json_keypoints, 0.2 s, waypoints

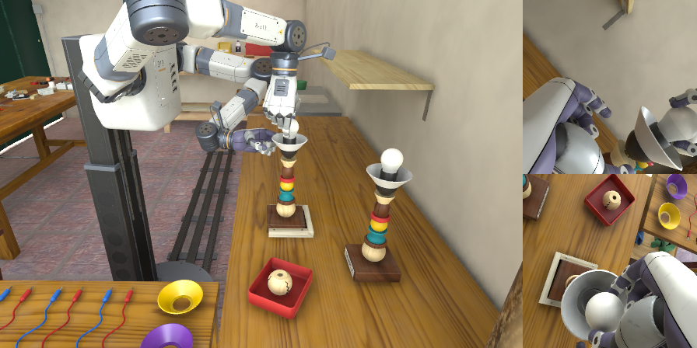R 525 -167 304, 7 49 -87, -13 -86 -50, 25, tips 16 19 124, 15 72 125, 7 45 63, -10 43 56, -22 42 51. L 480 -116 234, 71 -70 0, -70 -71 0, 40, tips 15 -9 124, 15 -85 125, 7 -43 74, -10 -40 66, -21 -39 59. Base. Camera 576 -1014 588, -13 89 -45, 99 15 1
{"right": {"points": [516.0, -225.6, 408.6, 527.9, -147.3, 315.7, 522.0, -186.0, 293.3], "thumb": [15.6, 18.5, 124.3], "index": [14.9, 72.4, 125.2], "middle": [6.7, 44.8, 63.1], "ring": [-10.0, 42.8, 55.8], "little": [-22.1, 42.1, 50.9]}, "left": {"points": [394.6, -31.8, 233.8, 458.7, -137.6, 233.7, 501.1, -94.8, 233.5], "thumb": [14.6, -8.9, 124.4], "index": [14.9, -84.6, 125.5], "middle": [6.6, -43.5, 74.1], "ring": [-9.7, -40.0, 65.7], "little": [-20.9, -39.1, 59.4]}, "base": [0.0, 0.0, 0.000]}

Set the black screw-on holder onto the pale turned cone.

{"right": {"points": [518.0, -226.3, 409.2, 527.5, -153.6, 313.1, 524.0, -179.1, 298.0], "thumb": [16.6, 26.5, 123.3], "index": [15.9, 64.4, 124.2], "middle": [6.7, 44.9, 63.1], "ring": [-10.1, 43.0, 55.6], "little": [-21.5, 41.3, 50.8]}, "left": {"points": [394.6, -31.8, 233.8, 458.9, -137.4, 233.7, 500.8, -95.0, 233.5], "thumb": [14.5, -9.0, 124.4], "index": [14.9, -84.7, 125.5], "middle": [6.6, -43.5, 74.2], "ring": [-9.8, -39.9, 65.6], "little": [-21.4, -39.1, 58.8]}, "base": [0.0, -0.1, 0.000]}
